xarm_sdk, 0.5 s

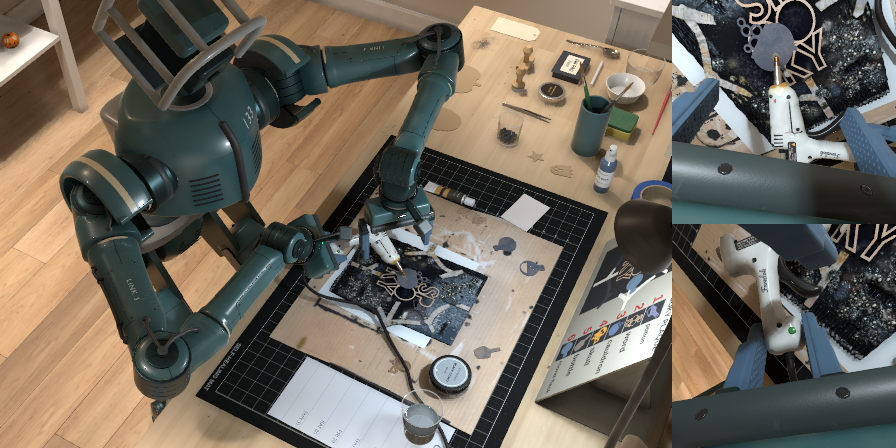R 301 88 70, -1 69 -72, 83 -40 -40, 32. L 393 155 92, 0 1 -100, -56 -83 -1, 109. Base. Camera 999 -739 1345, -43 51 -74, 77 64 0
right.set_servo_cartesian([301.2, 88.4, 70.0, -151.1, -34.6, 47.0])
right.set_gripper_position(247)
left.set_servo_cartesian([393.1, 155.5, 91.9, -179.3, 0.2, -34.1])
left.set_gripper_position(843)
base.move(0.0, 0.0, 0.0)

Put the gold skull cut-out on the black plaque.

right.set_servo_cartesian([303.9, 72.3, 128.1, -152.9, -35.7, 48.8])
right.set_gripper_position(0)
left.set_servo_cartesian([427.1, 120.0, 148.6, -179.3, 0.4, -22.2])
left.set_gripper_position(361)
base.move(-0.2, 0.1, 0.0)
